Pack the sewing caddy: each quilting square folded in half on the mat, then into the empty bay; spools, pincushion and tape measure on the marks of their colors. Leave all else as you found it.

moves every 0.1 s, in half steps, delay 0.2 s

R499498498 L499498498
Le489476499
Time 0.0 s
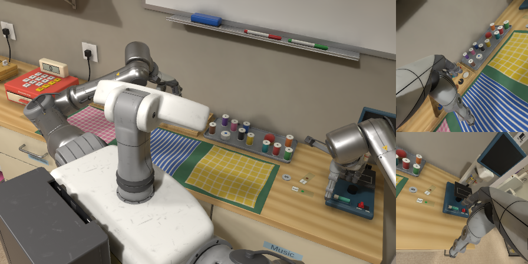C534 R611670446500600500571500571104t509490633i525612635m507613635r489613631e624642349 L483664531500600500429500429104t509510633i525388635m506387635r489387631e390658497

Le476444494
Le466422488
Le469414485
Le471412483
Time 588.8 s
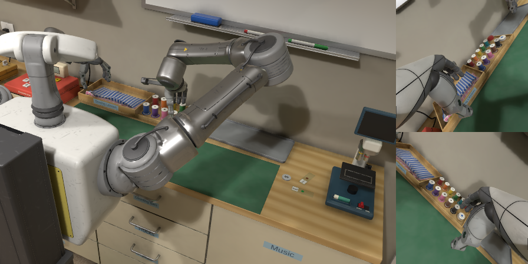C534 R489669537502600508517491598080t511503634i525598636m507599636r489599631e549586460 L411668576511599509423514438077t511496634i525403635m506402635r488402631e309597518

hold
hold
hold
hold
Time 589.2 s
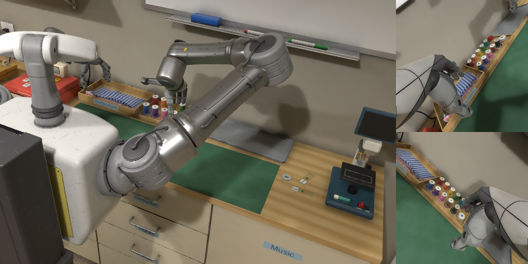C534 R489669537502600508517491598080t511503634i525598636m507599636r489599631e549586460 L411668576511599509423514438077t511496634i525403635m506402635r488402631e309597518

hold
hold
hold
hold
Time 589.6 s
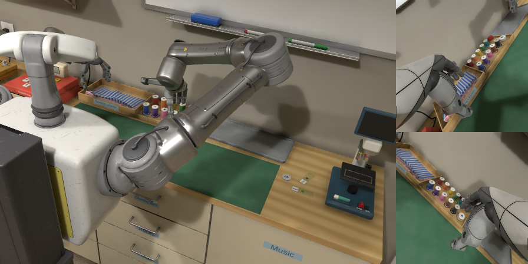C534 R489669537502600508517491598080t511503634i525598636m507599636r489599631e549586460 L411668576511599509423514438077t511496634i525403635m506402635r488402631e309597518

done
